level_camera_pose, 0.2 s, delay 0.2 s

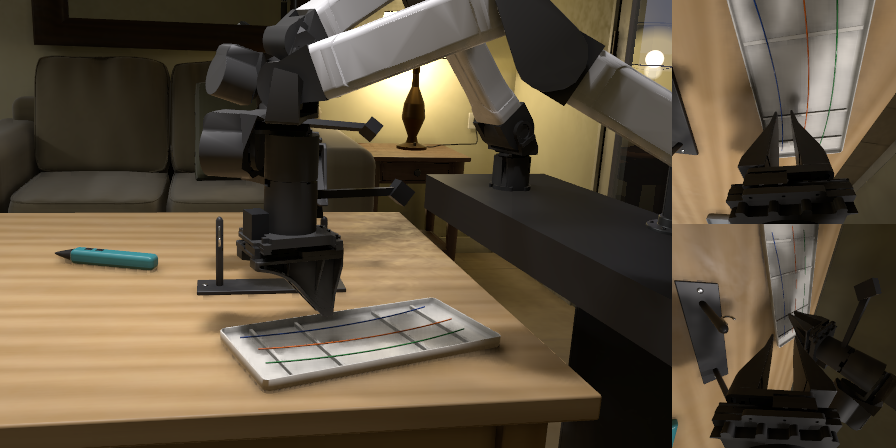R -13 198 897, 13 74 -66, 19 -67 -71, 28. L -3 286 776, 0 100 -1, 43 -1 -90, 17. Camera 329, 1 24 97, 100 -4 0
R497549474513574434519433429028 L499572444500600499543499410017

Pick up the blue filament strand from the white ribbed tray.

R497549474513574434519433428028 L499574444500600499544500410018
